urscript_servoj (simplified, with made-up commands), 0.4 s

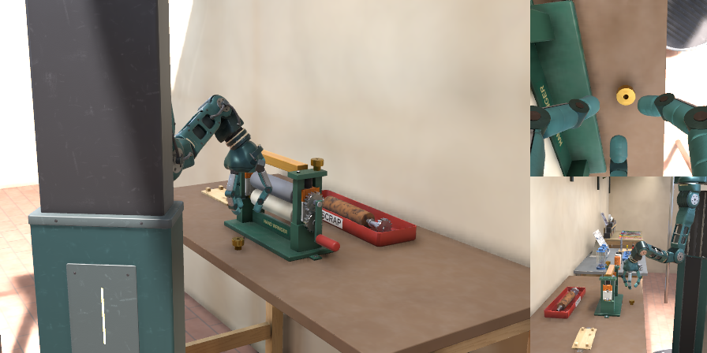R joints 19 7 105 -38 -95 -118, 392 -178 114, 0 0 -100, 1 100 0, 44, tips 0 -30 153, 26 15 152, -26 15 152. Torso joints 782. Base. Camera -1183 -337 574, 97 7 -24, 7 -100 1
servoj([0.3272, 0.1193, 1.8268, -0.6651, -1.6667, -2.0522])
rq_move(180)
set_thumb([0.000, -0.030, 0.153])
set_index([0.026, 0.015, 0.152])
set_middle([-0.026, 0.015, 0.152])
set_torso([0.782])
set_base([0.000, 0.000, 0.0000])

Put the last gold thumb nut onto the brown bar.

servoj([0.2655, 0.1312, 1.5925, -0.6960, -1.6417, -1.7198])
